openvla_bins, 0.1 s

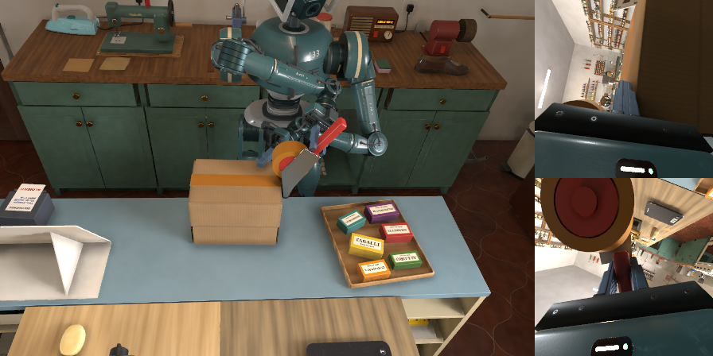R 139 -81 1140, -21 86 -46, 78 43 46, 23. L -19 -47 1273, -59 59 -55, 0 68 74, 0. Base. Camera 1056, 6 -72 -69

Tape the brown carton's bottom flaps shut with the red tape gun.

135 129 129 128 126 131 2 128 128 128 128 128 128 1 128 128 128
